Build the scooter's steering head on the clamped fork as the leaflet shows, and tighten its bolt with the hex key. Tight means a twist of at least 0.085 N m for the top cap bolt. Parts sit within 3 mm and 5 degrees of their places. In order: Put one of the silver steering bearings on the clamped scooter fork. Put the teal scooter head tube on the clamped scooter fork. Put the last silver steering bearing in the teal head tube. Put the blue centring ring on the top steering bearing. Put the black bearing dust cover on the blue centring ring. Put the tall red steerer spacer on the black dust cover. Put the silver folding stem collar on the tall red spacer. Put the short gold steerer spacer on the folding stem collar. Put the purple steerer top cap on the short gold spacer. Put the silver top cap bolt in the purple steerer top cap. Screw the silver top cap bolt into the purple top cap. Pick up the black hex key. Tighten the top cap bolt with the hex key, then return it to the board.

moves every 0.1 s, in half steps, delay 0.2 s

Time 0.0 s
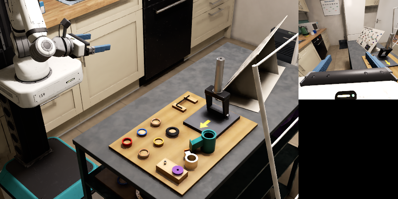C535 R452658572572522566567500426110e378584595

hold
B503500500
B511500500
B521500500
B530500500
B538500500
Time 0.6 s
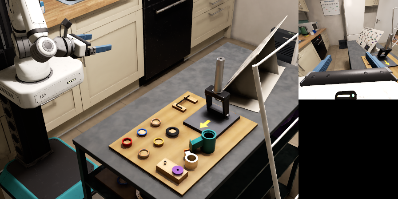C535 R454658570572522566567500426110e380584594

B543500500
B546500501
B547500501
B545500501
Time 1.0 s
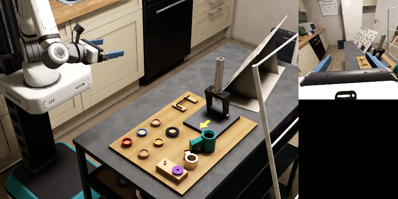C535 R467658558572522566567500426110e391584584

B540500501
B533500501
B524500501
B513500501
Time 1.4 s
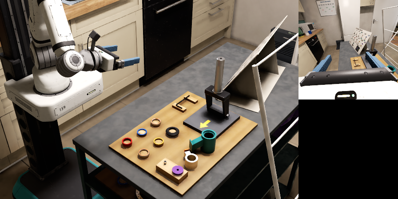C535 R480659546572522566567500426110e405584571

hold
hold
hold
hold
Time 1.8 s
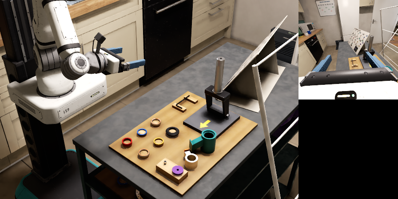C535 R484658543572522566567500426110e410584567

hold
B500500500
R500494500
R500482500e500482500
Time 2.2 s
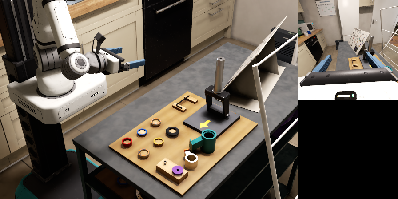C535 R484658543572522566567500426110e410584567

R500466500e500464498
R500452500e500454502
R500446500e496454507
R500450502e497456505
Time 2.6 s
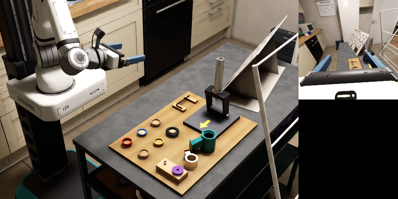C535 R484653543572522566567500426110e410580567

R500458500e500458500
R500460498e500460498
R500462500e500460498
R500472502e504462493
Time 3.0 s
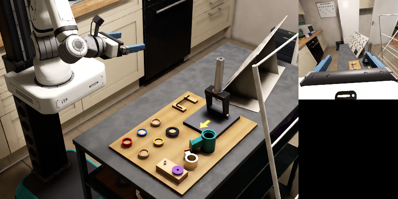C535 R484643543572522566567500426110e409571568

hold
R500500498
hold
hold
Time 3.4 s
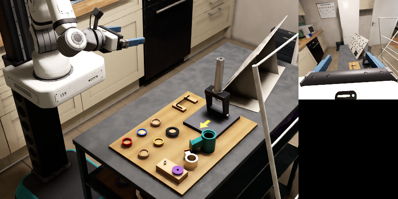C535 R484639543572522566567500426110e410564567

hold
R501508496497502504500
R504522491494506507500
R506542481492512511500
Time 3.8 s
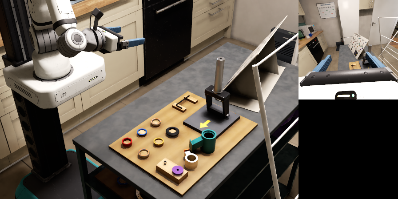C535 R484639543572522566567500426110e410564567

R510560473489516516500
R512576464483522521500
R512586460482524527500
R510590459482526529500
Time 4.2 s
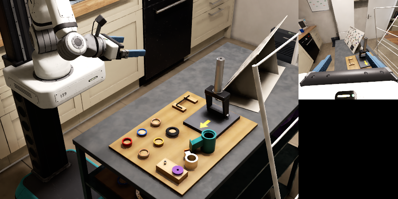C535 R485647539575531559561501421110e411564565

R511592457484526529500
R511590457486526530500
R511588457486526530500
R508580463488522528500
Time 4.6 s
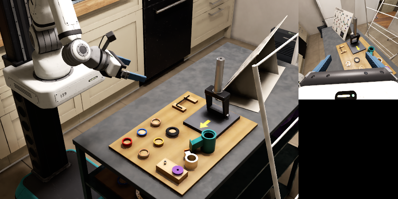C535 R488669529575555537544502410110e414566562

R506568471491520523500
R505548476492514517500
R501530486496510511500
R499512494
